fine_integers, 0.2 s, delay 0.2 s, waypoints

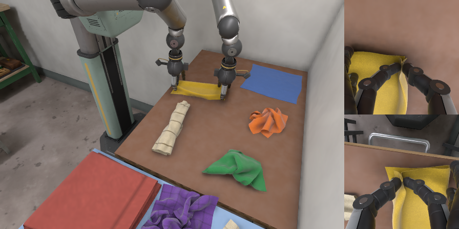R 364 -24 830, 1 -1 -100, -21 98 -1, 0, tips 0 -9 146, 23 78 145, 0 9 148, -23 80 144. L 590 12 827, 1 0 -100, 21 -98 0, 0, tips 0 9 146, 23 -78 145, 0 -8 149, -23 -78 145. Base. Camera 725 -750 1429, -34 63 -70, 89 45 -2
36443,-2449,83008,-3341,31176,-121,9,0,-899,14616,2303,7827,14478,0,880,14824,-2303,7959,14428,58954,1237,82747,-31235,-3316,-121,0,0,936,14640,2303,-7808,14531,0,-778,14871,-2303,-7798,14542,0,0,0

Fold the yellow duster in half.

36880,-1104,86008,-3528,31212,-143,3,0,372,14033,2303,7774,14500,0,-990,13941,-2303,7719,14511,59391,2582,85747,-31254,-3357,-135,29,0,-359,14068,2303,-7833,14442,0,1205,13889,-2303,-7787,14550,-5,-4,5
